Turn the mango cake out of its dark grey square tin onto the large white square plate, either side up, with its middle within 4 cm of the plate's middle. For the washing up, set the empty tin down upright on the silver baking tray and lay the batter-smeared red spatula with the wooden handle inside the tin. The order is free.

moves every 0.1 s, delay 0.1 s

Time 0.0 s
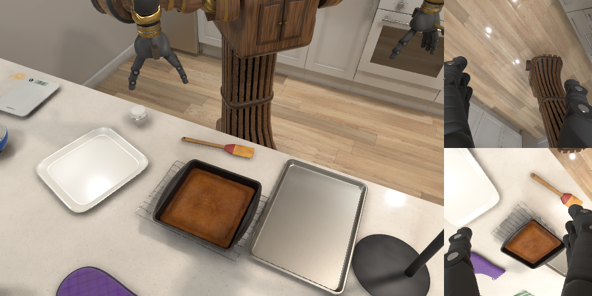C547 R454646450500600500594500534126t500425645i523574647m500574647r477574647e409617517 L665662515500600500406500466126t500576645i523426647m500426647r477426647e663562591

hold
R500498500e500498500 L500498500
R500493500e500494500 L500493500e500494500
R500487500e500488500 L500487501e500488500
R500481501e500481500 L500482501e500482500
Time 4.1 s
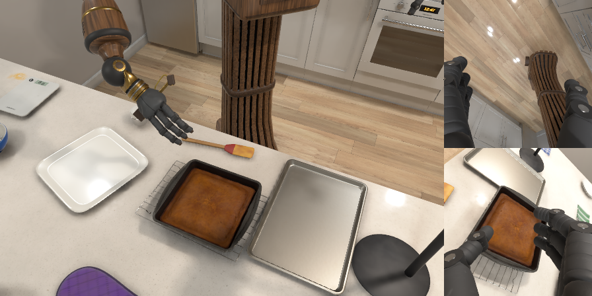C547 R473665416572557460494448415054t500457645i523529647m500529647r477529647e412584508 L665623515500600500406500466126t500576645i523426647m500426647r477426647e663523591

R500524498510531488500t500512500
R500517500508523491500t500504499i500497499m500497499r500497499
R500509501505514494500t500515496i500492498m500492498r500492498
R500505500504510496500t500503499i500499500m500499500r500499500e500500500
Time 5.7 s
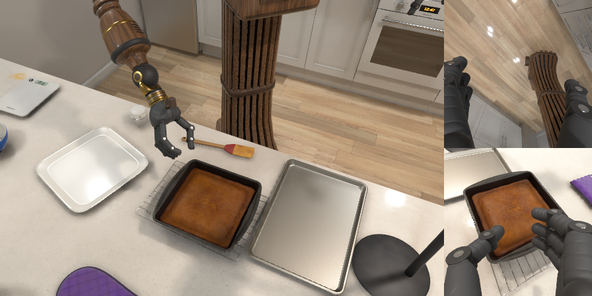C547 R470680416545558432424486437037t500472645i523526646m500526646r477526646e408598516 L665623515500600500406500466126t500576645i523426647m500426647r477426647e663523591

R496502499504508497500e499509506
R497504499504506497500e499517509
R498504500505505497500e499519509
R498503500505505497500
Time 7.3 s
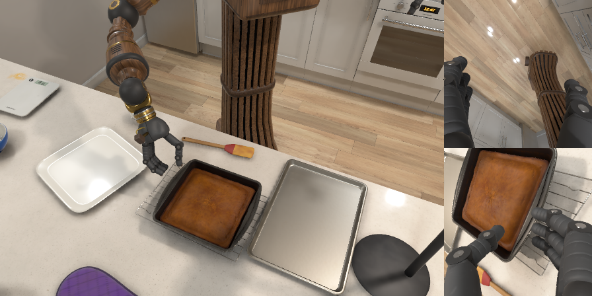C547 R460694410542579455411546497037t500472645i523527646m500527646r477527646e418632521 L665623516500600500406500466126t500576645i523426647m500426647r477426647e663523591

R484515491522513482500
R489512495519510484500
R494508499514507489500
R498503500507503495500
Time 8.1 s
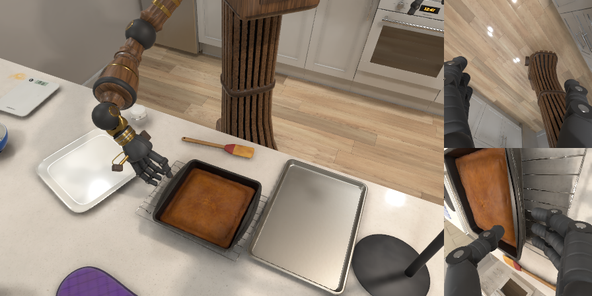C547 R455701407559577474431564532037t500472645i523527646m500527646r477527646e433642507 L665623515500600500406500466126t500576645i523426647m500426647r477426647e663523591

R506511497
R512521494
R514521494
R512516494
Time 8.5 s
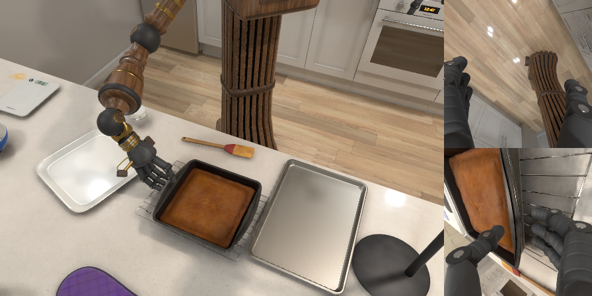C547 R458707406559577474430564532037t500472645i523527646m500527646r477527646e436645505 L665623516500600500406500466126t500576645i523426647m500426647r477426647e663523591

R510514495
R508512497
R505506498
hold
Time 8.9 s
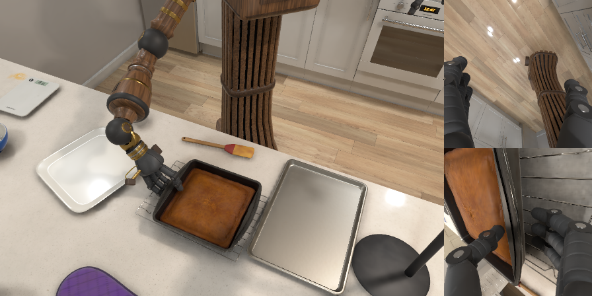C547 R462712404559577473430564532037t500472645i523527646m500527646r477527646e443648502 L665623515500600500406500466126t500576645i523426647m500426647r477426647e663523591

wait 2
Rt500505500i500496500m500496500r500496500
hold
Ri500495500m500495500r500495500
Rt500505500i500496500m500496500r500496500
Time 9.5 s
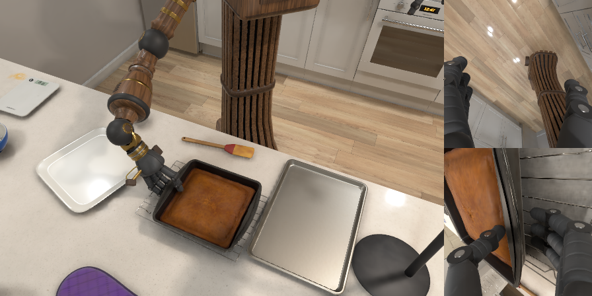C547 R462713404558577473430564532032t500474645i523524646m500524646r477524646e443648501 L665623515500600500406500466126t500576645i523426647m500426647r477426647e663523591

Rt500505500i500496500m500496500r500496500
Rt500505500i500496500m500496500r500496500
Rt500505500i500496500m500496500r500496500
Rt500505500i500496500m500496500r500496500
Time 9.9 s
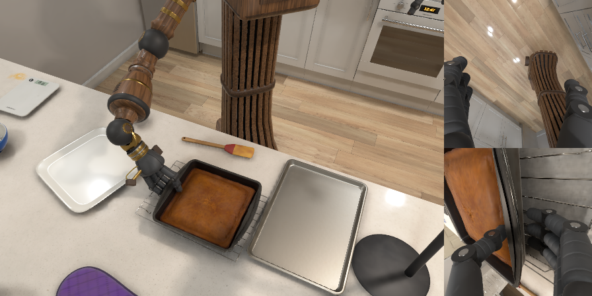C547 R462713404558577473430564532022t500480645i523520646m500520646r477520646e443648501 L665623515500600500406500466126t500576645i523426647m500426647r477426647e663523591

Rt500505500i500496500m500496500r500496500
Rt500505500i500496500m500496500r500496500
Rt500499500i500496500m500496500r500496500
R500500501t500499500i500496500m500496500r500496500
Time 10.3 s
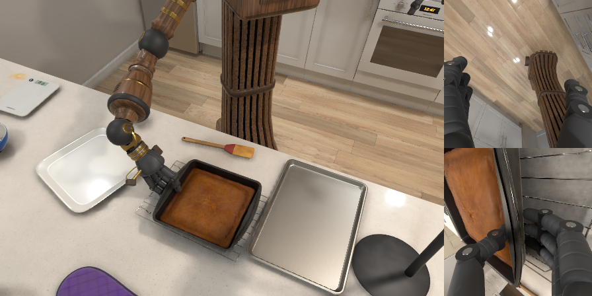C547 R462712404558577473430564532014t500484645i523515646m500515646r477515646e443648501 L665623515500600500406500466126t500576645i523426647m500426647r477426647e663523591

Ri500496500m500496500r500496500
Ri500495500m500495500r500495500
Ri500495500m500495500r500495500
Ri500495500m500495500r500495500
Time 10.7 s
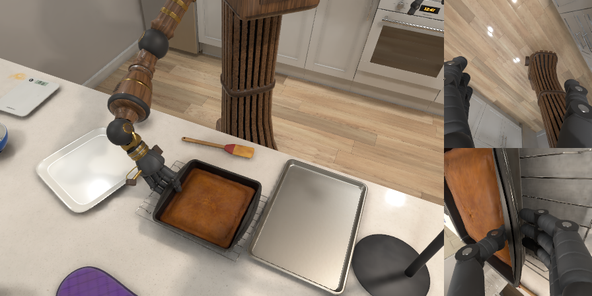C547 R462713404558577473430564532010t500483645i523511646m500511646r477511646e443648502 L665623515500600500406500466126t500576645i523426647m500426647r477426647e663523591

Ri500495500m500495500r500495500
Rt500505498i500499499m500499499r500499499
Rt500516494i500494497m500494497r500494497
Rt500527487i500489494m500489494r500489494
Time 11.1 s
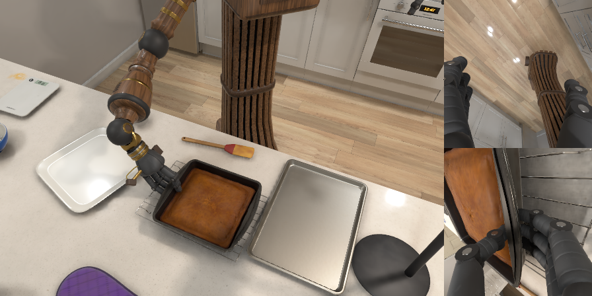C547 R462713404558577473430564532005t500483645i523506646m500506646r477506646e443648502 L665623515500600500406500466126t500576645i523426647m500426647r477426647e663523591

Rt500532481i500485492m500485492r500485492
hold
Ri500485493m500485493r500485493
Rt500529482
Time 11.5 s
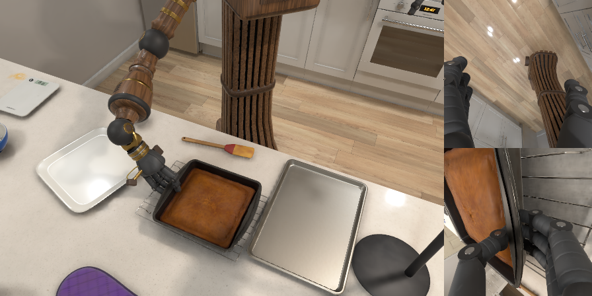C547 R463712404558577474430564532000t500488644i523504645m500504645r477504645e443648501 L665623515500600500406500466126t500576645i523426647m500426647r477426647e663523591

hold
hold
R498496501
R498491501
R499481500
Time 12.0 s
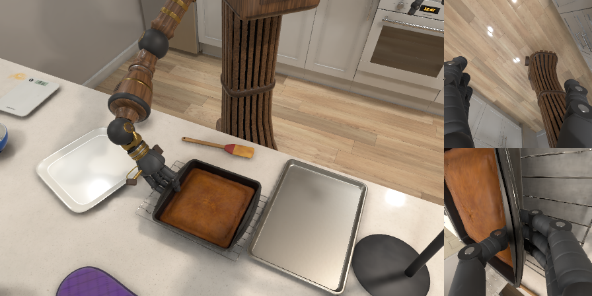C547 R462712404557578474430563533000t500488644i523504645m500504645r477504645e443648502 L665623515500600500406500466126t500576645i523426647m500426647r477426647e663523591

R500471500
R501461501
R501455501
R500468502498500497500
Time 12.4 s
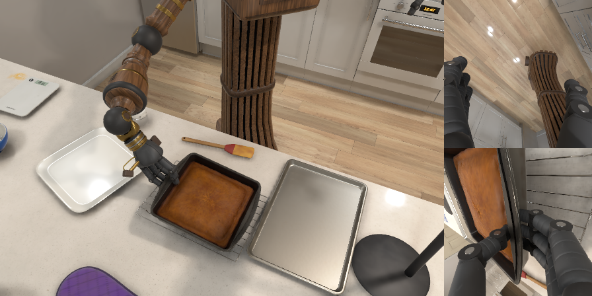C547 R462700404556579474428562533002t500485645i523505646m500505646r477505646e438645504 L665623515500600500406500466126t500576645i523426647m500426647r477426647e663523591

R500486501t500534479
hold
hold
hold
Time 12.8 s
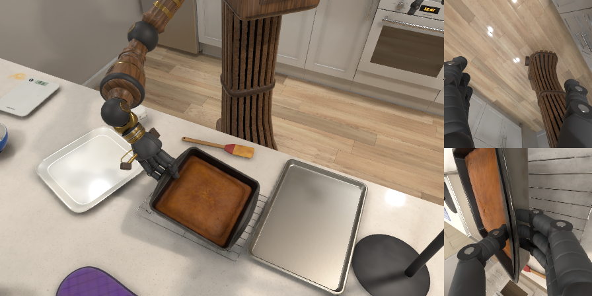C547 R462695404556579474428561533004t500483646i523505646m500505646r477505646e435643504 L665623515500600500406500466126t500576645i523426647m500426647r477426647e663523591

R487487504500499500500
R473478506501499504500
R462472507502498506500
R458471509503498507500
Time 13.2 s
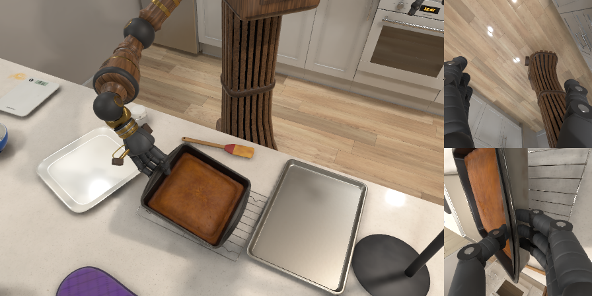C547 R454691405550584477424555534004t500484646i523505646m500505646r477505646e432639504 L665623515500600500406500466126t500576645i523426647m500426647r477426647e663523591

R456471509504498509500
R456473510504498510500
R456474510504498510500
R456474511504498511500t500535477i500485492m500485492r500485492
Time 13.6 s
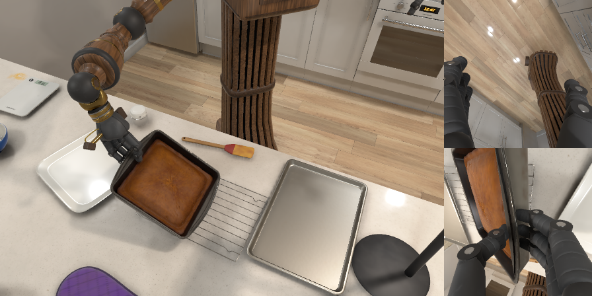C547 R434680409534593486414537535004t500484646i523505646m500505646r477505646e427630503 L665623515500600500406500466126t500576645i523426647m500426647r477426647e663523591

R456474513504498511500
R455475514504498511500
R455475514504499512500
R455476515504499513500
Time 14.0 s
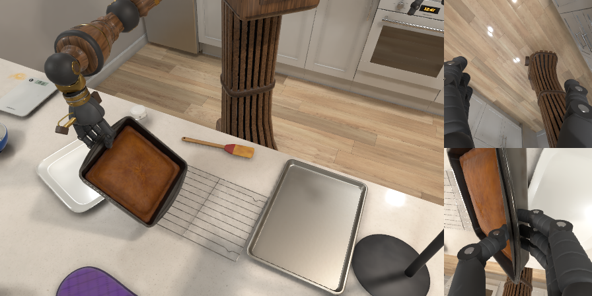C547 R414671414514599495408515535002t500485645i523505646m500505646r477505645e424623501 L665623515500600500406500466126t500576645i523426647m500426647r477426647e663523591

R456477515505499513500
R456477515505499513500
R457477515505499514500t500532480
R457477516505499515500
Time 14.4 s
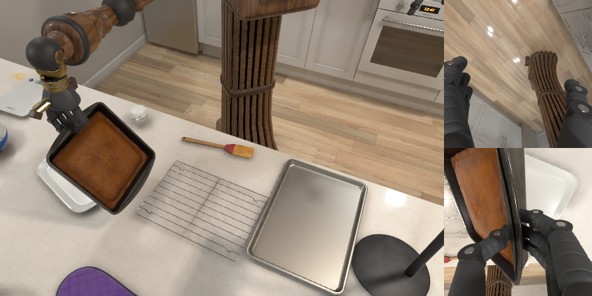C547 R394662420491600503406491534001t500486645i523505645m500505645r477505645e422617501 L665623515500600500406500466126t500576645i523426647m500426647r477426647e663523591

R459479516505499515500
R462480516505500515500
R466482515505501515500
R470484514505501515500
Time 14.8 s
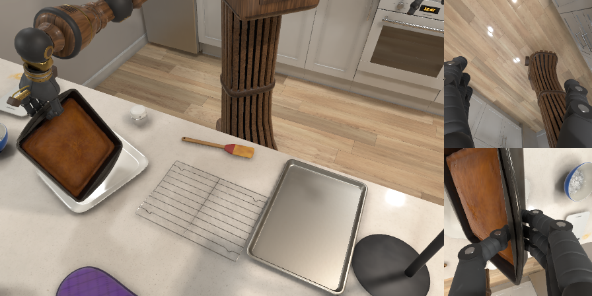C547 R375655427467594512412465531000t500487644i523504645m500504645r477504645e420614501 L665623515500600500406500466126t500576645i523426647m500426647r477426647e663523591

R475487513505502516500
R478490513505503516500
R481493516506503515500
R484496519506503515500
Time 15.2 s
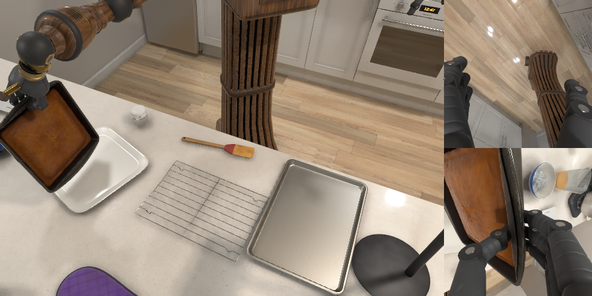C547 R365652432449583520422445530000t500488644i523503645m500503645r477504645e420615502 L665623515500600500406500466126t500576645i523426647m500426647r477426647e663523591

R487500523505502514500r500488494
R490503526504501512500
R492503525504501509500
R495502522503500507500
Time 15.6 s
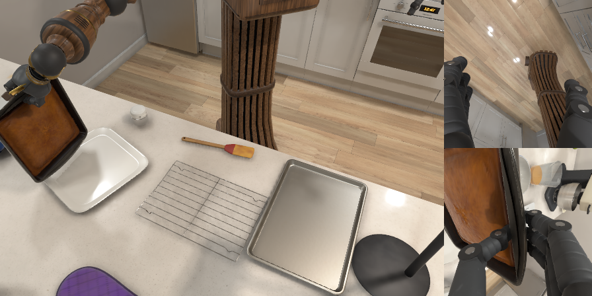C547 R357653443431567528438426526000t500488644i523503644m500503645r477503645e415613509 L665623515500600500406500466126t500576645i523426647m500426647r477426647e663523590

R499500514502500504500 L502500501
hold
R502496501i500489495m500488494
hold
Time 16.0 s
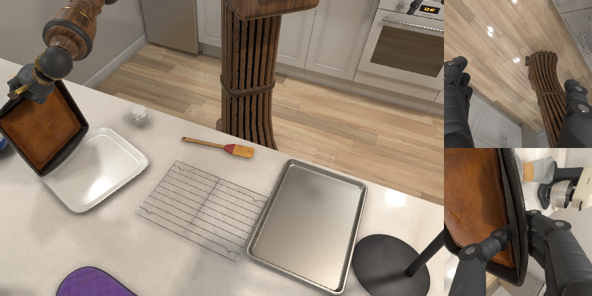C547 R355655447428563530442422524000t500488644i523502644m500503644r477503645e411607514 L665623515500600500406500466126t500576645i523426647m500426647r477426647e663523590

hold
hold
hold
hold
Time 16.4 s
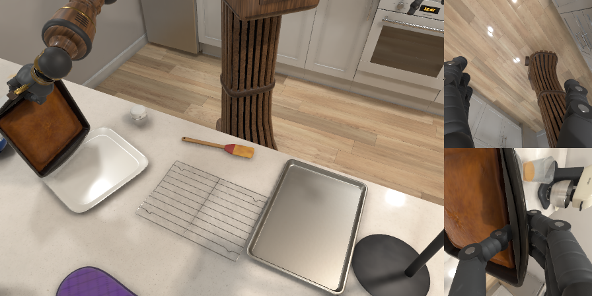C547 R355655447428563530442422524000t500488644i523502645m500503645r477503645e411606514 L665623515500600500406500466126t500576645i523426647m500426647r477426647e663523590

hold
hold
hold
hold
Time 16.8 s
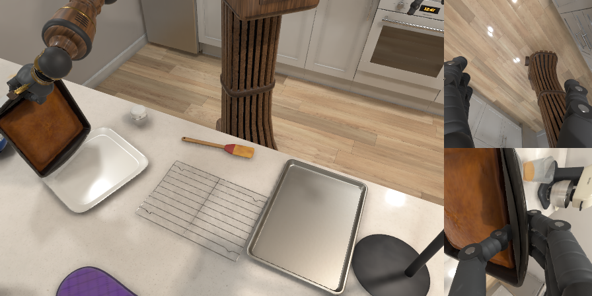C547 R355655447428563530442422524000t500488644i523502645m500503645r477503645e411606514 L665623515500600500406500466126t500576645i523426647m500426647r477426647e663523590

hold
hold
hold
hold
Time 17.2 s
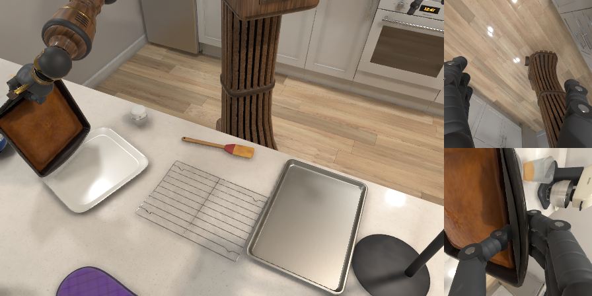C547 R355655447428563530442422524000t500488644i523502645m500503645r477503645e411606514 L665622515500600500406500466126t500576645i523426647m500426647r477426647e663523590

hold
hold
hold
R499501502
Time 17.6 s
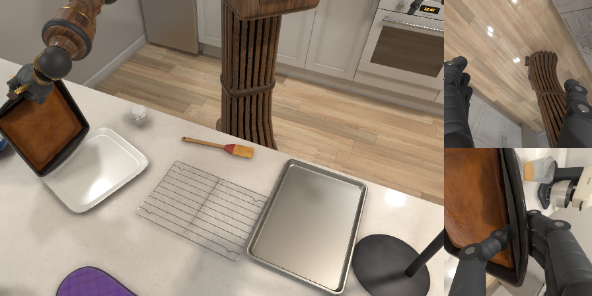C547 R355655447428563531442422524000t500488644i523502645m500503645r477503645e411606514 L665623515500600500406500466126t500576645i523426647m500426647r477426647e663523590

R496505503
R494507504
R494507504
R495507504
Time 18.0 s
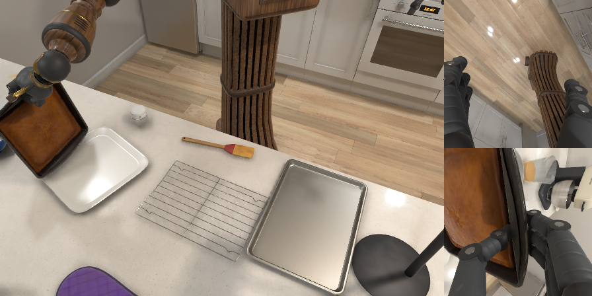C547 R353658448428563531442422524000t500488644i523502645m500503645r477503645e411608514 L665623515500600500406500466126t500576645i523426647m500426647r477426647e663523590

R496504503
R498502502
R499502502
R500501502
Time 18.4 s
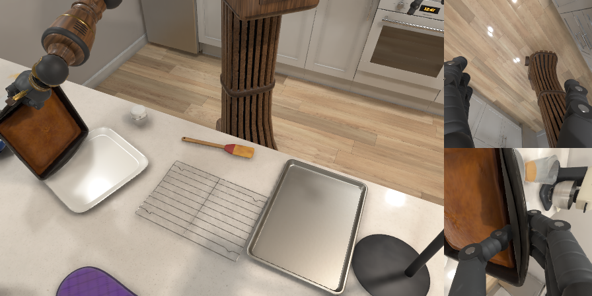C547 R350662450428563531442422524000t500488644i523502645m500503645r477503645e411610514 L665622515500600500406500466126t500576645i523426647m500426647r477426647e663523590

R503500500
R511498495i500488494
R521495491
R527495490
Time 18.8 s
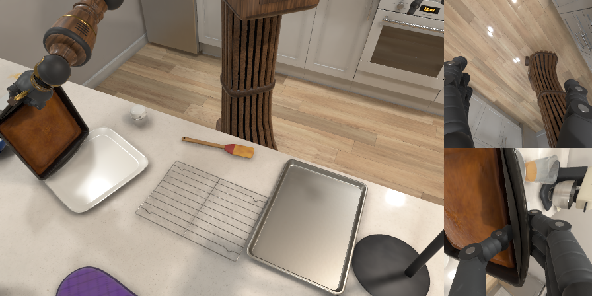C547 R353661449428563530442422524000t500489644i523503645m500503645r477504645e412611514 L665622515500600500406500466126t500576645i523426647m500426647r477426647e663523590

R528497489
R527499489500500501500
R526501490501500503500
R526504489503500506500
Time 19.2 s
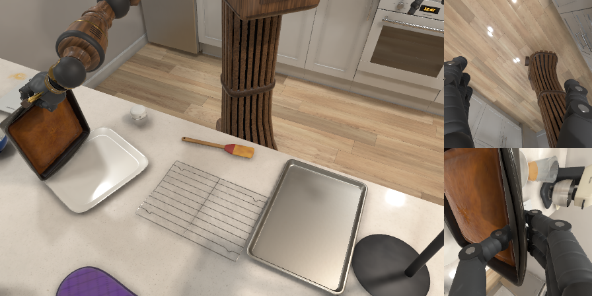C547 R364659444427561531444420524000t500488644i523503645m500504645r477504645e415617512 L665623516500600500406500466126t500576645i523426647m500426647r477426647e663523590

R525505489504500508500
R517505492502500505500
hold
R501504499
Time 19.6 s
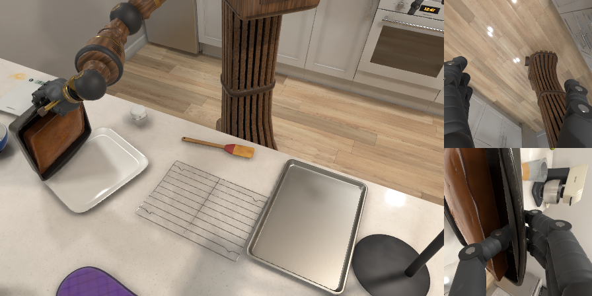C547 R372659441421551533453414520000t500488644i523503645m500504645r477505645e423629507 L665623515500600500406500466126t500576645i523426647m500426647r477426647e663523590

R500504500
hold
hold
hold
